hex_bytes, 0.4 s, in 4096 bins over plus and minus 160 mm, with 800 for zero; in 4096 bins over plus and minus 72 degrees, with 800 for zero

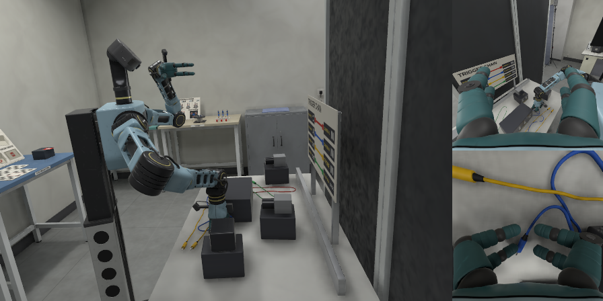R -66 578 971, 1 100 0, 16 0 99, 16, tips 19 -16 109, 19 16 109, -19 16 109, -19 -23 113. L -204 -12 1307, 57 7 -82, -82 4 -57, 112, tips 19 66 131, 19 -66 131, -19 -66 131, -19 66 131. Base. Camera 1434, -2 26 97, 100 8 0

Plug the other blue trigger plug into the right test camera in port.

7FD80874A800800800DA880080080080080080080080080080083B7D680380C7F6800800800000800800800800800800800800800800800800800800800
